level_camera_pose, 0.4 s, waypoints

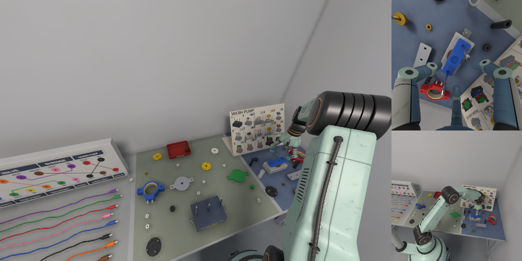R 487 574 489, 0 100 -1, -31 1 95, 65, tips 0 -40 147, 35 20 147, -35 20 146. Base. Camera 700, 0 64 77, 100 0 0
R622643372500600499469501595065t500500500i500500500m500500500 B500500500

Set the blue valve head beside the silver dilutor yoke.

R621653372501600500469500595065
